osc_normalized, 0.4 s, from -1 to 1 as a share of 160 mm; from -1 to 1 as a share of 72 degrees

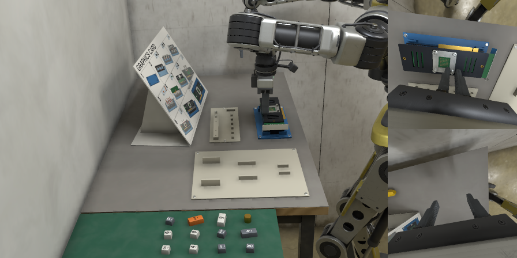R 560 -214 121, 0 0 -100, -88 -48 0, 67. L 364 107 64, 0 0 -100, -36 93 0, 13. Base. Camera -186 1391 722, 48 -75 -46, -86 -51 -7

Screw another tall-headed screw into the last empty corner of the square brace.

[0.000, 0.000, 0.000, 0.000, 0.000, 0.000, -0.21, -0.002, -0.002, 0.002, -0.001, -0.005, 0.655, 0.77, 0.000, 0.000, 0.000]
